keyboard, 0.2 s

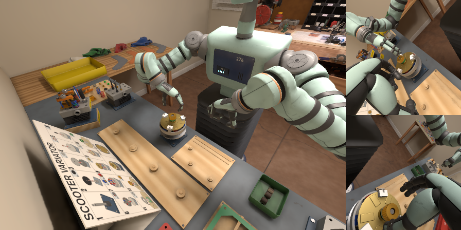R -18 408 525, -1 100 -1, 88 0 -48, 60, tips 13 3 105, 20 76 106, 5 76 105. L 143 361 370, 0 100 0, 72 0 -70, 28, tips 13 -11 91, 13 -68 92, 5 -37 62. Base. Camera 580, -2 66 75, 100 4 0

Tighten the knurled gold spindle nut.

R> a5 r18 w33 e2 L> x1
